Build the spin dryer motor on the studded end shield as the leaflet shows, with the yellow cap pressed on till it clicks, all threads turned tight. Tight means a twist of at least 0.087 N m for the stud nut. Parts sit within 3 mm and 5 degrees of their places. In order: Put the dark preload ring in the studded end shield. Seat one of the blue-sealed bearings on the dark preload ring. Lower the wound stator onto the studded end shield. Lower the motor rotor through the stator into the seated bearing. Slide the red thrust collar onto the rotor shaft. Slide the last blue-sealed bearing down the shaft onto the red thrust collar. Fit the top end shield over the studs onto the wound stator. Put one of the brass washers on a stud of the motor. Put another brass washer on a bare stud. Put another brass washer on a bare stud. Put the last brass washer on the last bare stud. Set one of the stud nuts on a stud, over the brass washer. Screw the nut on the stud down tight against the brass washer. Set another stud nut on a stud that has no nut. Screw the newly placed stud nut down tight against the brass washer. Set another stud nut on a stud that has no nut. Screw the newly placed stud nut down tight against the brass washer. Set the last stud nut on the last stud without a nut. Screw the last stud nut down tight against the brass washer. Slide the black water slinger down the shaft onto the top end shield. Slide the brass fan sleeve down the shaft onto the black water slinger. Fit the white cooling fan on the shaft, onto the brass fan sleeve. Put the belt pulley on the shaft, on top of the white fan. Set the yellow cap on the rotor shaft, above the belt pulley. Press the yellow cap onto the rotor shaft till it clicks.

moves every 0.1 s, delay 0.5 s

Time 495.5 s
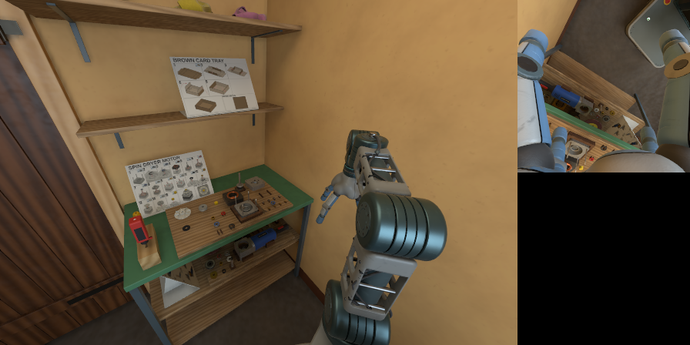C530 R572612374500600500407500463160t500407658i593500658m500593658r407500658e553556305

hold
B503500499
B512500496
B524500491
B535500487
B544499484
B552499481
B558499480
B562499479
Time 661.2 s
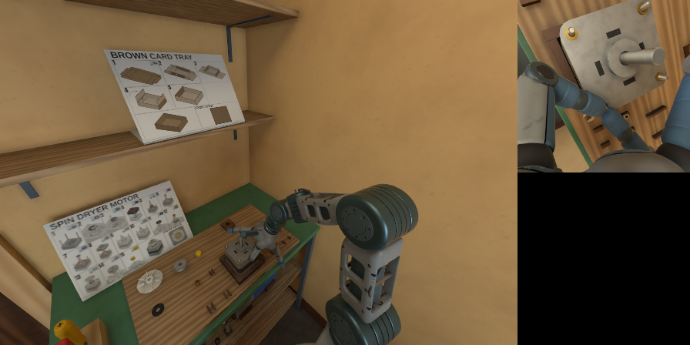C530 R494658372463591515538500593001t500490628i621500640m500510628r378500640e549557312

Rt500507493i493500505m500489488r507500505
Ri493500504r507500504
Ri492500504r502500501
Ri493500504r499500499
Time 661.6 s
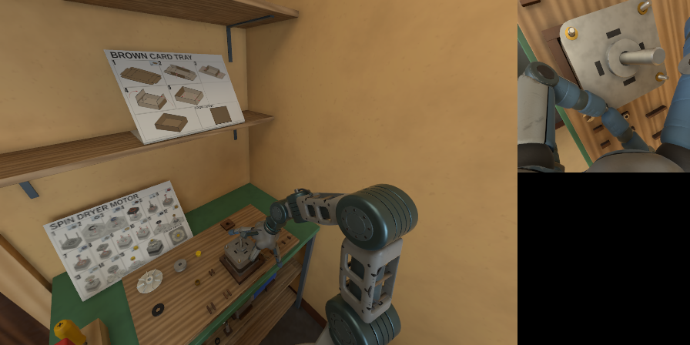C530 R494658372463591515538500593001t500490628i613500647m500510628r387500647e549557312

Ri493500503r502500501
hold
hold
hold
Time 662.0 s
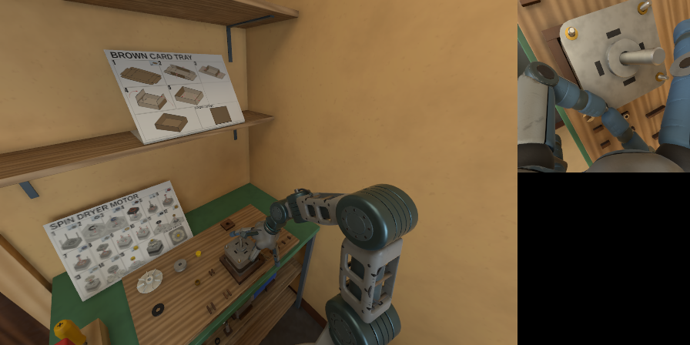C530 R494658372463591515538500593001t500490628i605500652m500510628r395500653e549557312

Rr502500501
hold
R500500500500503500500
R500500500500509500500t500507494i501500500r502500501
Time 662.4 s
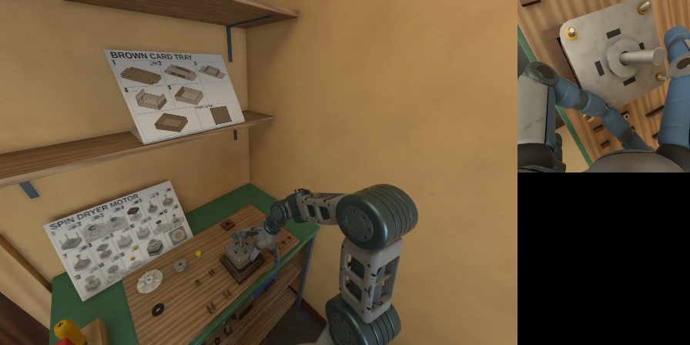C530 R494658372463591515538500593001t500490628i598500655m500510628r395500653e549557312

R500500500500515500500
R500500500500520500500
R500500500500522500500
R500500500500522500500
R500500500500522500500t500509492m500486485r501500500
R500500500500522500500
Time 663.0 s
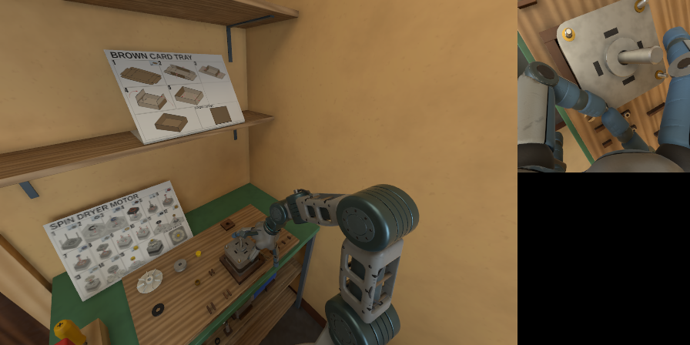C530 R494658372463591517541500591001t500490628i596500656m500510628r398500654e549557311

R500500500500519500500t500507494i499500500m500488487r502500501
R500501500500513500500m500486485r503500501
R500501500500508500500t500507495m500485482
R500501500500507500500t500508493i501500500m500483479
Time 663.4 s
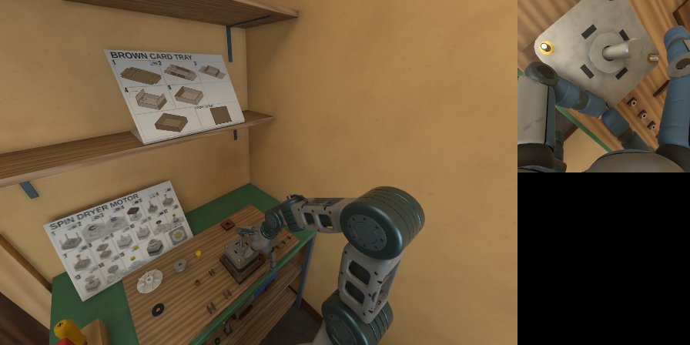C530 R495658372471591528569500572002t500490628i598500656m500510628r399500655e549556307

R500501500500507500500t500509492i501500500m500481476
R500501500499507500500t500511490m500480473
R500501500499507500500t500512489m500478470
R499501500500507500500
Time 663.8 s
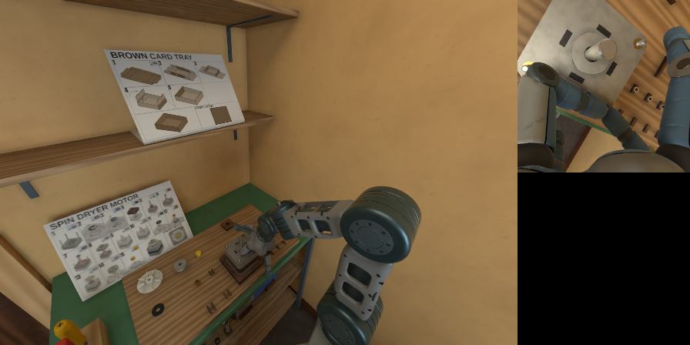C530 R495658373479591535586500551000t500491626i597500656m500510629r401500655e548556307

R499501500500507500500m500478469
R500501500500508500500
R500501500499508500500
R499501501499507500500
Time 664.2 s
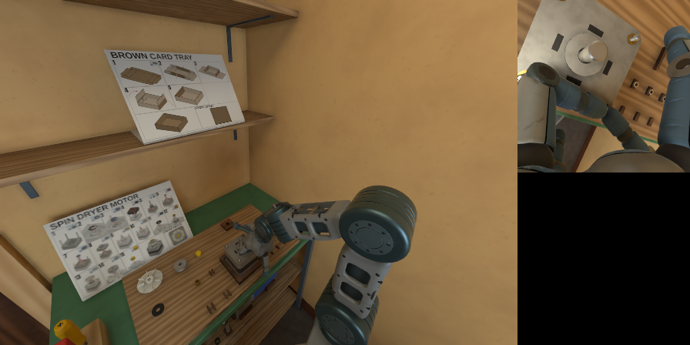C530 R495658373483591537591500542000t500491626i598500656m500510629r403500656e547556307

R500501501500507501500m500481476
R500501501500507500500t500512489
R500502501500507500500m500481475
R500502501500508500500
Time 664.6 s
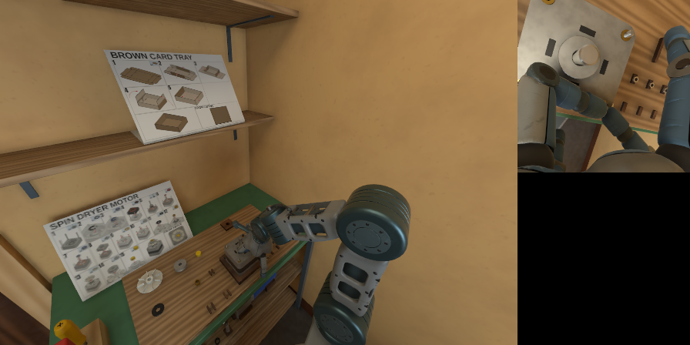C530 R495658373488591539595499531000t500491626i598500656m500510629r403500656e546556308

R500502501500508500500
R500502501499507500500
R500502501499505500500
hold
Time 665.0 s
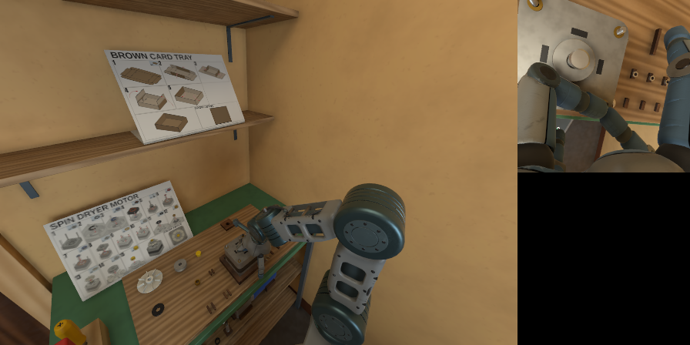C530 R495657373491591540598500521000t500492626i598500656m500507626r403500656e544556309

hold
R500500500
hold
hold
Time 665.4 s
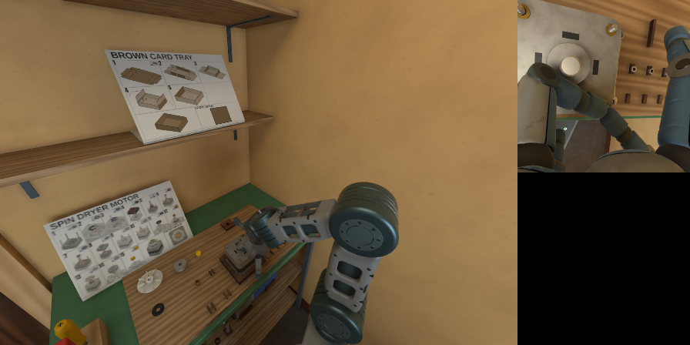C530 R496657373496591541600500510000t500492626i598500656m500508626r403500656e542556309

hold
R500501501t500511490m500483479
R500502502t500505496m500492492
Rt500499500m500501500
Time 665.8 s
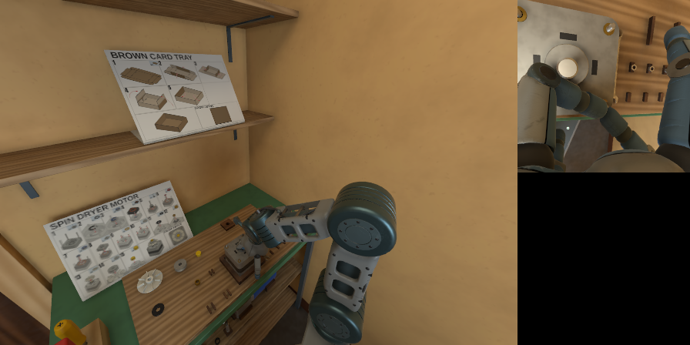C530 R496657372497591540600500508000t500492627i598500656m500508626r403500656e542556310

Rt500497500m500503500
Rt500495500m500505500
Rt500493501i511500494m500508501r489500494
Rt500494501i515500491m500507501r485500492
Rt500497501i515500491m500504501r481500488
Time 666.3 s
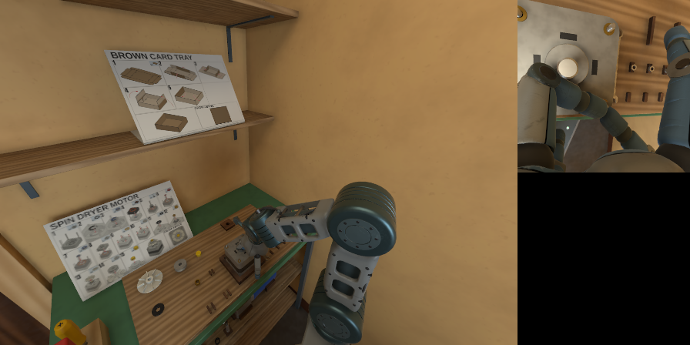C530 R496657373497591540600500508000t500492627i598500656m500508626r403500656e542556310

R499500500500497500500i514500490m500501501r483500489
R499500500500480500500t500501500i511500492r487500490
R500499500500462500500i509500493
R501499499500453500500r496500496
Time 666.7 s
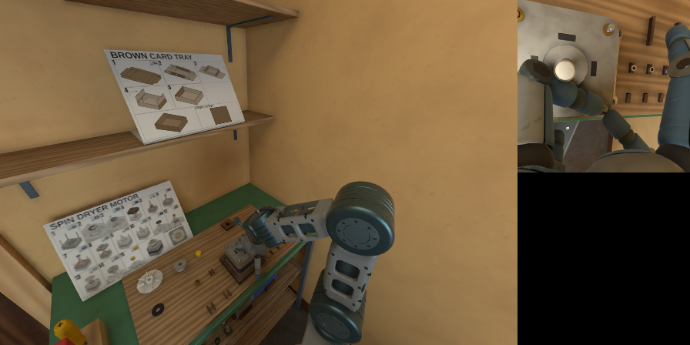C530 R496658373497591540600500508006t500487627i599500655m500512626r402500655e542556310

R500500499500454500500i505500496
R499500500500471501500
Rr499500499
R500500500500498501500
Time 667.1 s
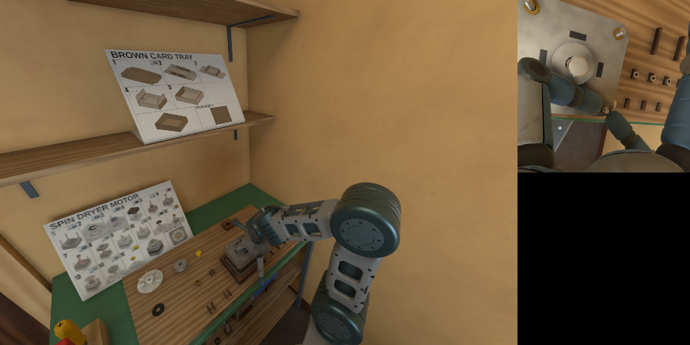C530 R495658373489592539596500528012t500484627i618500643m500516628r379500641e544556309

R500500500
hold
hold
hold
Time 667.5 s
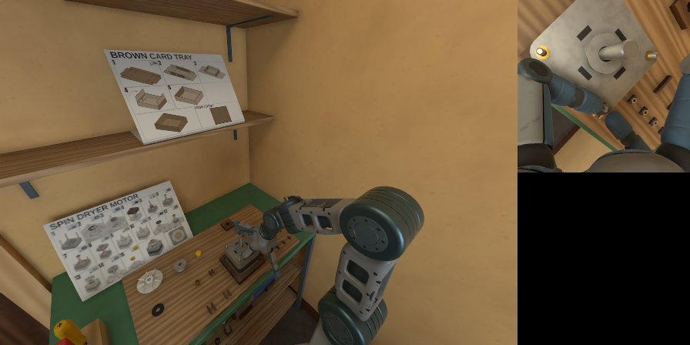C530 R494658372471591528569499572012t500485627i624500638m500516628r377500639e548556307

Rt500505500m500495500
R500500500500501500500
Rt500505500m500495500
Rt500505500m500495500
Rt500503500m500495500
Rt500502497i499500501m500495495
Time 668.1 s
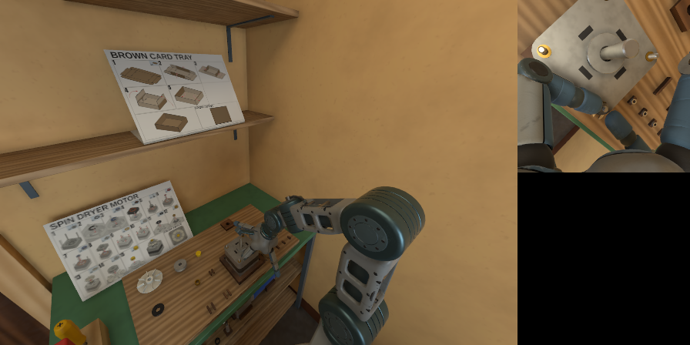C530 R495658372470591528569500572012t500485627i624500638m500516628r376500638e549556307

Rt500508490i496500503m500487485r503500503
Rt500513484i493500506m500481475r506500505
Rt500514484m500479474r507500506
Ri493500505r507500506
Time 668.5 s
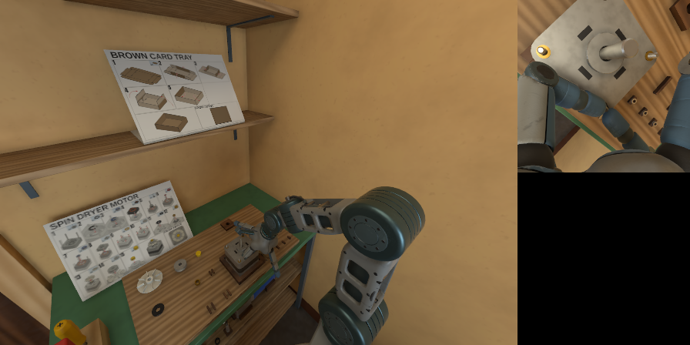C530 R495658372471591529570500572002t500490628i624500638m500511628r376500638e549556307

Ri493500505r507500505
Ri493500505r507500505
Ri493500505m500479473r507500505
Ri493500505r507500505
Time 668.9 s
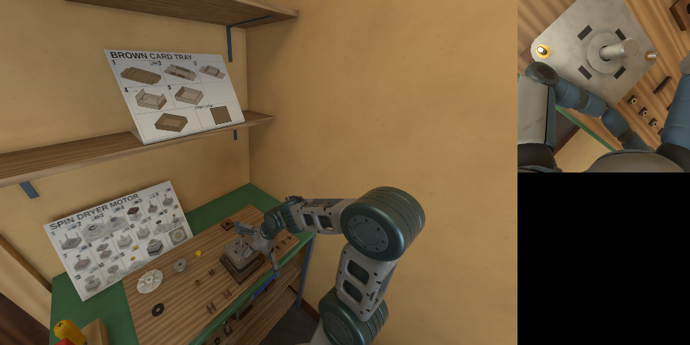C530 R495658372471591529570500572001t500490628i621500641m500510628r378500640e549556307

Ri493500504r507500505
Ri493500504r504500503
Ri493500504r501500500
R500500500500504500500i492500504r497500498
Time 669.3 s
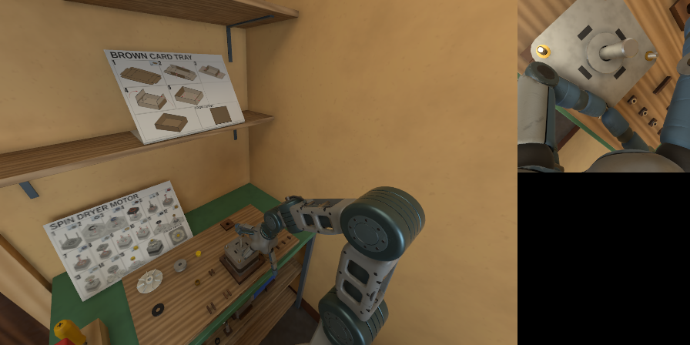C530 R495658372471591529569500572001t500490628i613500647m500510628r387500647e549556307

R500500500500509500500
R500500500500514500500
R500500500500519500500
R500500500500522500500
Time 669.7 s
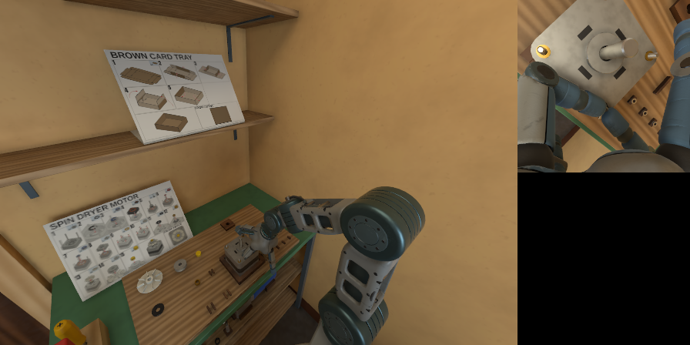C530 R495658372471591529569500572001t500490628i606500651m500510628r394500652e549556307

R500500500500523500500
R500500500500522500500
R500501500499522500500
R500501500499522500500t500512489m500479472
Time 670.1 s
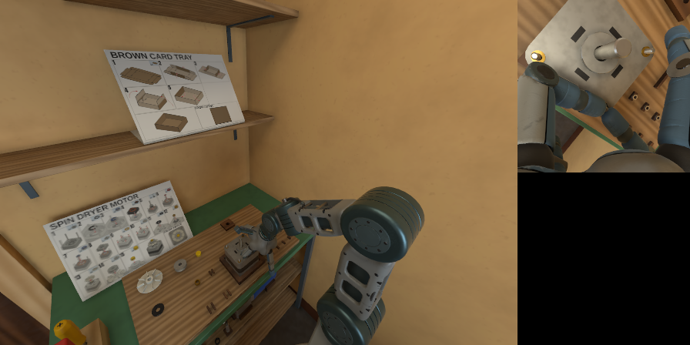C530 R495658372474591532578500563001t500490628i598500656m500510628r392500651e548556306

R500501500500521500500
R500501500500513500500m500478470
hold
hold
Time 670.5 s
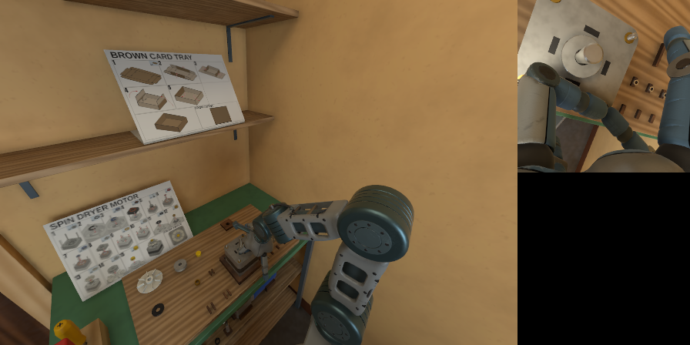C530 R495658373486591539594500535000t500492625i597500656m500510629r392500651e546556307

Rt500509492m500482477
Rt500503497m500493493
Rt500499500m500501500
Rt500497500m500504500
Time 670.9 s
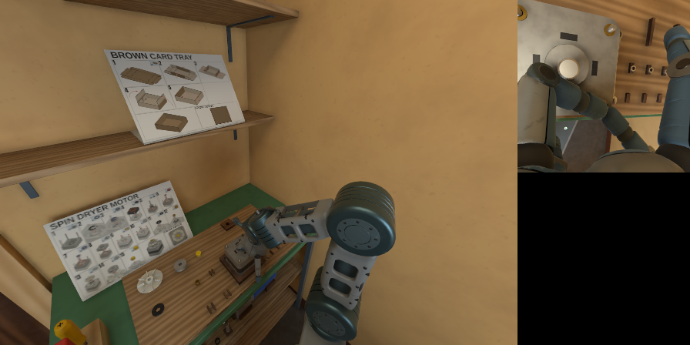C530 R496658373497591541600499508000t500492625i597500656m500510630r392500651e542556310

Rt500494500m500506500
Rt500493501i513500493m500506499r492500495
Rt500496502i518500489m500503499r489500492
Ri520500488m500500499r491500493
R500500500500498500500i516500489m500499499r494500495
R499500501500485500500i510500492r494500495
R499500501500471500500i506500495r494500495
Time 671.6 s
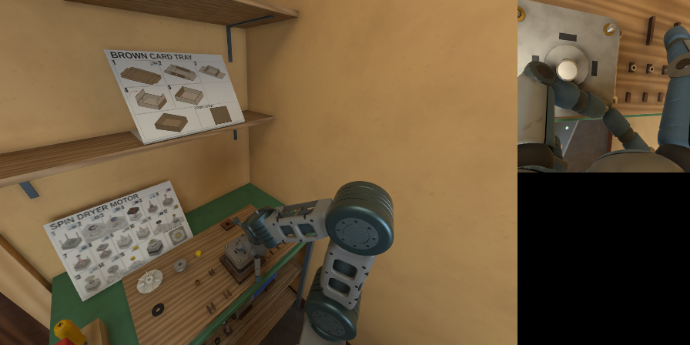C530 R496658373497591541600499508005t500489625i597500656m500513629r392500651e541556310

R500499500500464501500
R501499499500465501500i502500498
R500500500500478501500
R500500500i501500499r499500499
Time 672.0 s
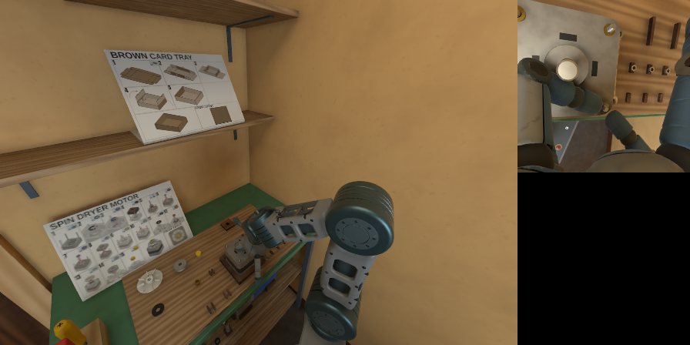C530 R496658373497591541600500509012t500485627i617500644m500516628r382500643e542556310

hold
hold
Rt500505500m500495499
hold
